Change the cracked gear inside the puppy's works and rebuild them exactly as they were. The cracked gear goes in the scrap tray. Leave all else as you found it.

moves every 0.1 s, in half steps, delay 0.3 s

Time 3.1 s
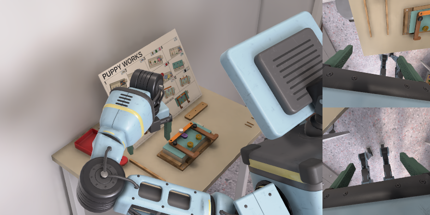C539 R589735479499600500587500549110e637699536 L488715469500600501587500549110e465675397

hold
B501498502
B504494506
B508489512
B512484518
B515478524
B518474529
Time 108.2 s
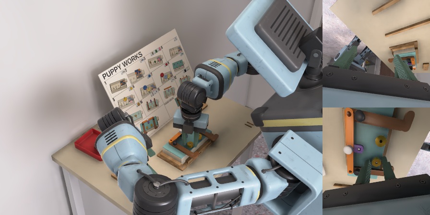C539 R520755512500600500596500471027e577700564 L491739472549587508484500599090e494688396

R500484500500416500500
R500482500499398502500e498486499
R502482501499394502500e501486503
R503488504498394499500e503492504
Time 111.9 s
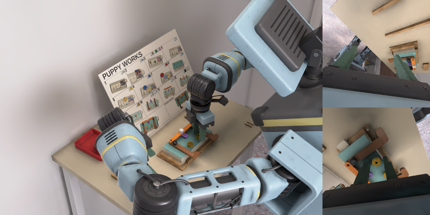C539 R528754521500600500548500412033e584701575 L491739472549587508484500599090e494688396

R500500500500508500500
R500500500500544500500
R500500500500584500500
R500500500500602500500e500500500
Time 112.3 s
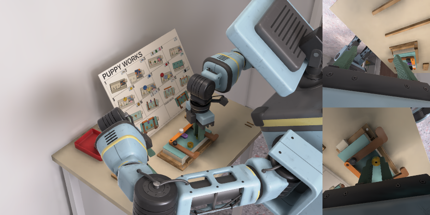C539 R528754521500600500547500412019e584701575 L491739472549587508484500599090e494688396

R500500500500604500500
R500500500503606499500
R501500498503608499500e500498500
R501500498500606500500
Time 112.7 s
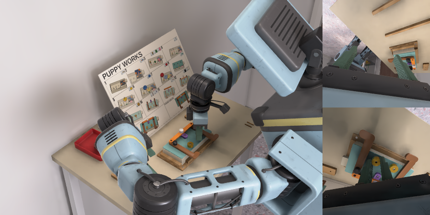C539 R528754521500600500490499401019e584702575 L491739472549587508484500599090e494688396

R502500501500606500500
R500500500501606498500e497500496
R501500498501608498500
R501500498503606499500
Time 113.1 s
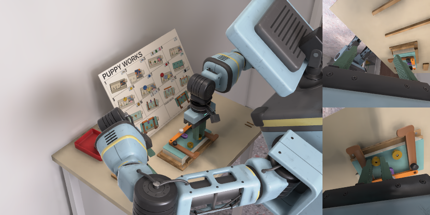C539 R528754521500600499422499437019e584702575 L491739472549587508484500599090e494688396

R501500498503606499500e500498500
R500500500500606500500
R500500500500606500500
R498500499500608500500e500500500
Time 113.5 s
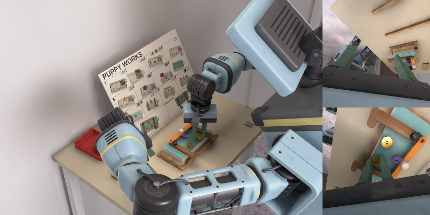C539 R528754521500600500400500501019e584702575 L491739472549587508484500599090e494688396

R498500499500608500500
R498500499502606501500
R498500499503606499500
R498500499500606500500e500498500
